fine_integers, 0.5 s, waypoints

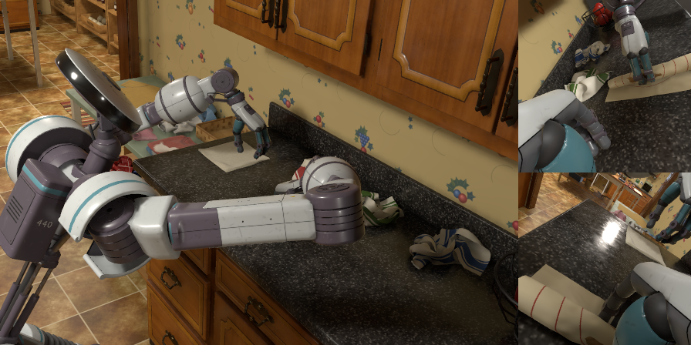R 684 -96 938, 1 3 -100, 12 99 3, 33, tips 21 31 153, 30 84 155, 6 85 154. L 751 192 1036, 0 0 -100, -42 91 0, 45, tips 21 -26 153, 30 -91 155, 6 -91 154. Base. Camera -399 -1274 1957, 56 68 -47, 79 -61 6
68433,-9648,93769,1935,31285,504,3316,2119,3111,15286,2993,8449,15470,576,8484,15416,75091,19185,103634,6787,-30629,-30,4485,2092,-2564,15278,2959,-9075,15474,577,-9104,15449,0,0,0

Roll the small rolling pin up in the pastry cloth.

68517,-8671,93270,1938,31248,-3319,3254,2216,3209,15285,2990,8456,15468,567,8429,15409,75088,19212,103638,6788,-30632,-16,4507,2107,-2538,15280,2955,-9081,15471,580,-9110,15445,1,-1,0
